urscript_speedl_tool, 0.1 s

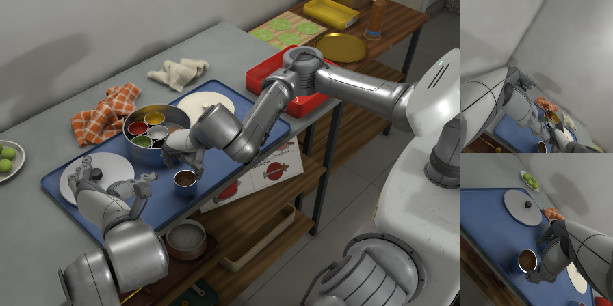R -108 890 853, 6 99 12, -87 0 50, 39, tips 12 12 134, 16 89 135, 7 47 80, -11 44 71. L -193 641 614, 18 30 94, 98 -1 -19, 104, tips 9 10 133, 25 -112 135, 6 -113 135, -11 -113 131. Base. Camera 966, 1 70 72, 100 -1 0

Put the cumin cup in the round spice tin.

speedl(in_tool([0.002, -0.001, 0.007, 0.00, 0.00, 0.00]), a=5) # right
rq_move(158) # right
set_thumb([0.000, 0.000, 0.000]) # right
set_index([0.000, 0.000, 0.000]) # right
set_middle([0.000, 0.000, 0.000]) # right
set_ring([0.000, 0.000, 0.000]) # right
speedl(in_tool([0.000, 0.000, 0.000, 0.00, 0.00, 0.00]), a=5) # left
rq_move(0) # left
set_thumb([0.000, 0.000, 0.000]) # left
set_index([0.000, 0.000, 0.000]) # left
set_middle([0.000, 0.000, 0.000]) # left
set_ring([0.000, 0.000, 0.000]) # left
set_base([0.000, 0.000, 0.00])
